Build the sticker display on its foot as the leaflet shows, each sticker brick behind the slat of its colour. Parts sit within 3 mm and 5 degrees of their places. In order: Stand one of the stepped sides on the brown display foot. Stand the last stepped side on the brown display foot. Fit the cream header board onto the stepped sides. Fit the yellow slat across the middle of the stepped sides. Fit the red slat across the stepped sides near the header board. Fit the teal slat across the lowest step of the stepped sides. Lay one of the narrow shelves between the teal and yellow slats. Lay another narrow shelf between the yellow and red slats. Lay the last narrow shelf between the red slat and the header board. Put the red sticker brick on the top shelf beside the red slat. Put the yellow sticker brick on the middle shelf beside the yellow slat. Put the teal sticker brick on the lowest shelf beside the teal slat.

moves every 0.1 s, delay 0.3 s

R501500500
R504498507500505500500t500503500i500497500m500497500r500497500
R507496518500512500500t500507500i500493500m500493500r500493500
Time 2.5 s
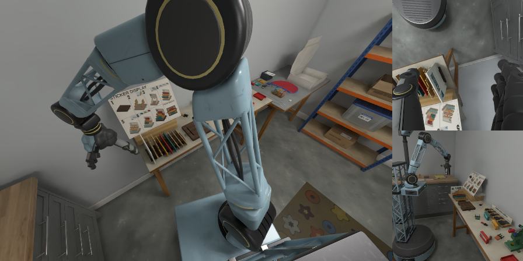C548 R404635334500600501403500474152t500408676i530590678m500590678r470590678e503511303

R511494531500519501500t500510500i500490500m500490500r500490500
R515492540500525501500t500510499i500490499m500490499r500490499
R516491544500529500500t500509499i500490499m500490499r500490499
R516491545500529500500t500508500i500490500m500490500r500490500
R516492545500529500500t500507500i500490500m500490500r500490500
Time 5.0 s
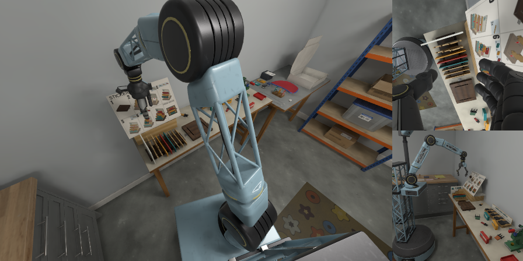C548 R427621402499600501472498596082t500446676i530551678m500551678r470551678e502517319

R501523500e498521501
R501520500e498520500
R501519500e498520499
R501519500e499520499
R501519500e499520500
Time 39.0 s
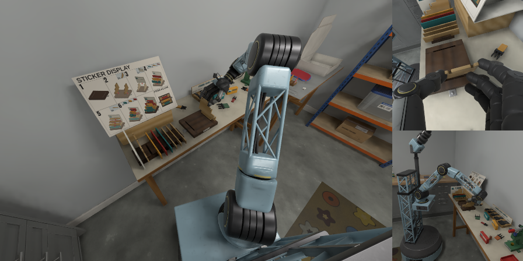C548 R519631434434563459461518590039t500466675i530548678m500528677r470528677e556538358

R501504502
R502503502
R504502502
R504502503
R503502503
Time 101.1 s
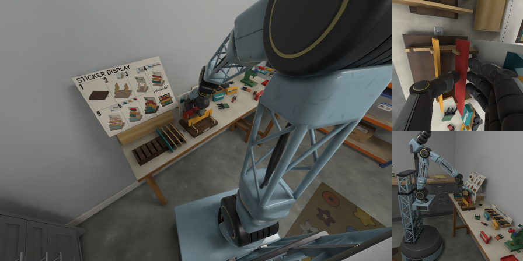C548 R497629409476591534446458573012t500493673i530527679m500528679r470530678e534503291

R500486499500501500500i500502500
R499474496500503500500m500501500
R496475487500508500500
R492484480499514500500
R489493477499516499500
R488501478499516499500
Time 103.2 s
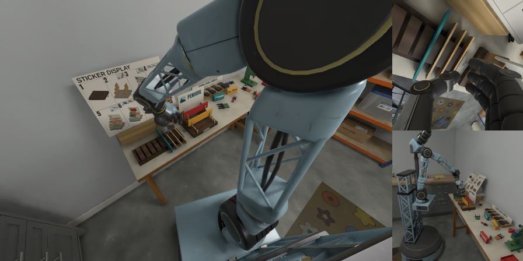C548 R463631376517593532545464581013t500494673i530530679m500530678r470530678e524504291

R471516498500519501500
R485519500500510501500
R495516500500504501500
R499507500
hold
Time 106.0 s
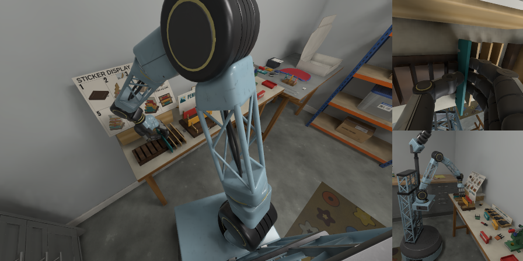C548 R445648373527594521575466557002t500501669i530526679m500526679r470526679e504513310

Ri500495499m500495499
Rt500504498r500495499
Rt500505497i500495499m500495499
Rt500506497
R500497500
R500485500e509497497
R502471500499499500500
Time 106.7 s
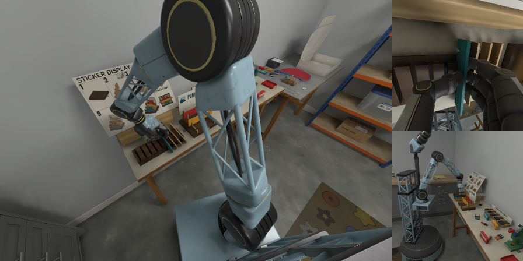C548 R445648373527594521575466557000t500501669i530524679m500524679r470524679e504513310

R512467501500493500500
R522473502500487500500
R536483502500478499500
R545493503501472499500
R548498503501470499500
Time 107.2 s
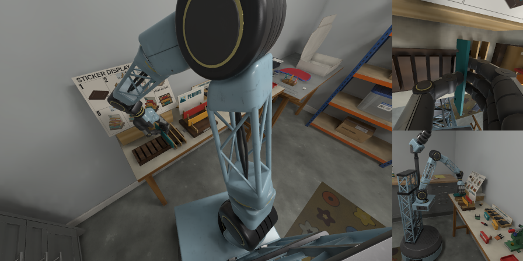C548 R450635374524594523569466564000t500501669i530524679m500524679r470524679e513508303

R547498504501471499500
R543498504501474500500
R539498503501476500500
R536499503501478500500
R532499503501480500500
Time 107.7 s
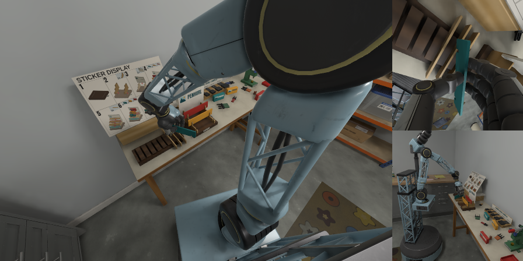C548 R474633376510593534527464589000t500501669i530524679m500524679r470524679e530502283

R529499503502482499500
R527499503501483499500
R526499503501484500500
R524499506501484500500
R521499508501485500500
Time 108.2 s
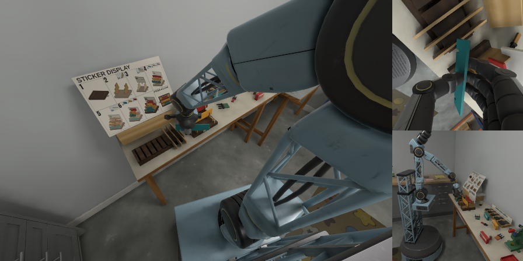C548 R491633377497593538492462592000t500501669i530524679m500524679r470524679e538501270

R519499510501485500500
R520499510501485499500
R519499512500485499500
R517500515500486500500
R516500517501486500500
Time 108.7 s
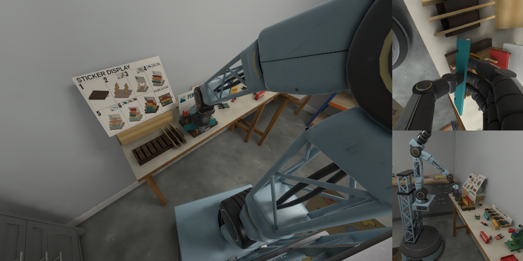C548 R502632382486592537466460585000t500501669i530524679m500524679r470524679e542501268

R515500516501486500500
R511504513501489500500
R507508509501493500500
R503506504
hold
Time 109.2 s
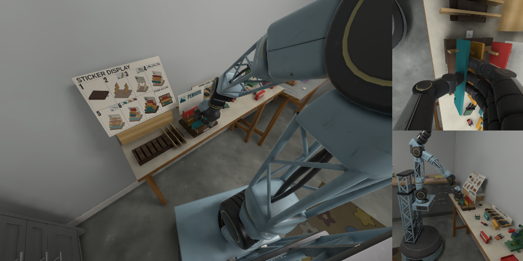C548 R510633390477591533446460574000t500501669i530524679m500524679r470524679e541501275

hold
R500500499
hold
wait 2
R499501500
hold
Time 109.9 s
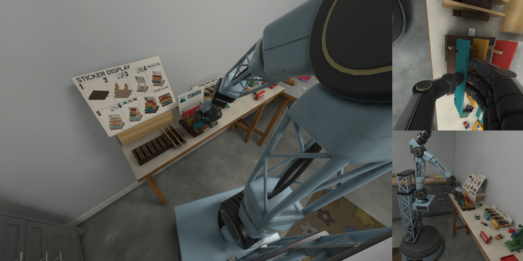C548 R511634390476591533444459572000t500501669i530524679m500524679r470524679e540501277

hold
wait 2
R500502500499499500500
R500504500
R500505500
R500505499
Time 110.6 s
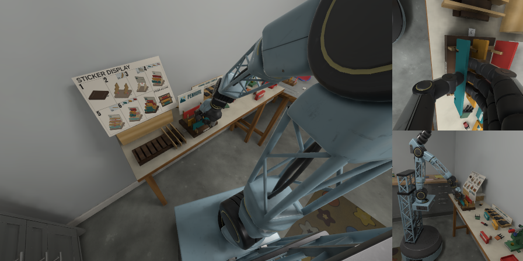C548 R511635390476592532444460572000t500501669i530524679m500524679r470524679e540501278

R500505500
R500506501
R500506500
R500505499
R500505500
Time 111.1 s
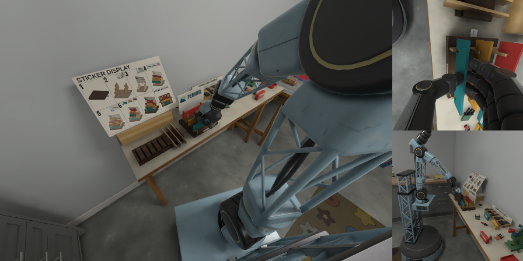C548 R511638390476592532444460572000t500501669i530524679m500524679r470524679e539501280

R500505500
R500506500
R501505500
R500505500
R500505499
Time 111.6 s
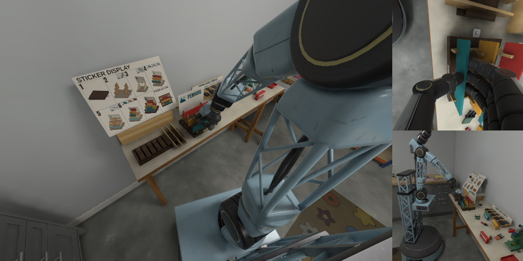C548 R511641390476592532444460572000t500501669i530524679m500524679r470524679e537502283

R500504499
hold
hold
R500500500
hold
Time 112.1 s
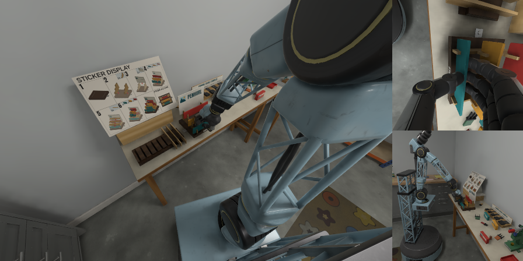C548 R511643390476592532444460572000t500501669i530524679m500524679r470524679e537502284

hold
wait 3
Rt500499501i500503500m500502500r500502500
Rt500497501i500502499
Rt500496502
Ri500503500m500502500r500502500
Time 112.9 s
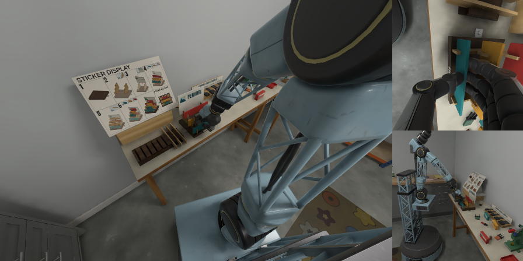C548 R511643390476592532444460572000t500501669i530524679m500524679r470524679e537502284

Ri500504500
Rt500501499m500502499r500502499
Rt500503499i500503500m500502500r500502500
Rt500503498i500503499m500502499r500502499
hold
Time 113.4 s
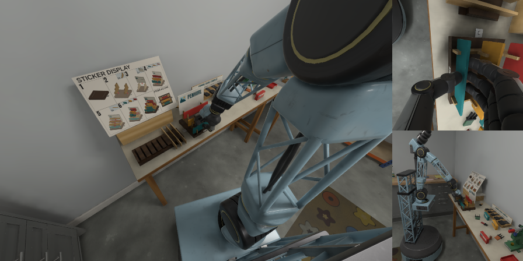C548 R511643390476592532444460572006t500498671i530529679m500527679r470527679e537502284

Rm500502499r500502499
Ri500501500m500503500r500503500
Rm500503500r500503500
R500498500t500501499
R501488498500501500500
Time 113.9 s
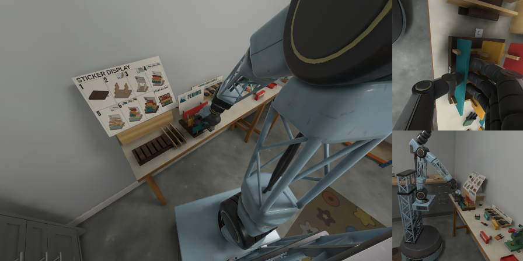C548 R511643390476592532444460572006t500500669i530532678m500530678r470530678e537502284

R501479494500503500500r500501500
R499482484500508500500
R498491476499513500500
R497496472499515500500
R495499474500516499500
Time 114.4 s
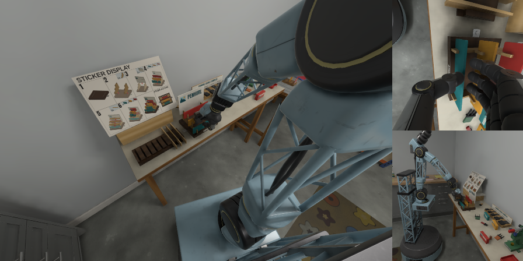C548 R511637388477592533447460574008t500501668i530532678m500532678r470532678e540501276

R492502477499516499500
R490503478499516500500
R488503480499516500500
R483502484499515500500
R478504488498515500500e486500499
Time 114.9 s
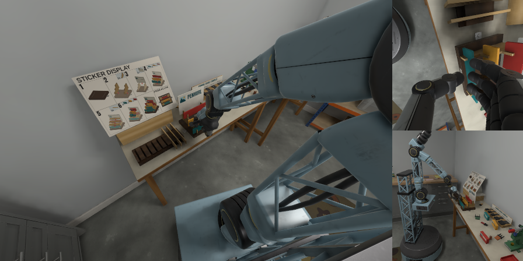C548 R508636375487592537470461587008t500501668i530532678m500532678r470532678e543501261

R476504490499516500500
R475503492499516500500
R472503495499516501500
R470503497499516501500
R470504496499517500500
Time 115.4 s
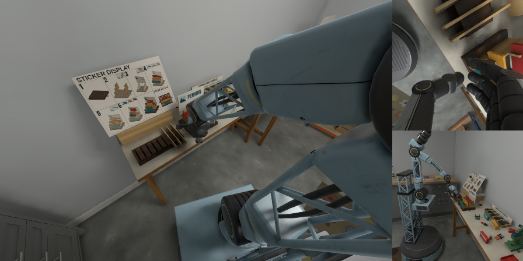C548 R498638367499592538496462592008t500501668i530532678m500532678r470532678e537501261

R468503499499518501500
R466504504499519501500
R465504506499520501500
R464504510499521501500
R463503514499522501500
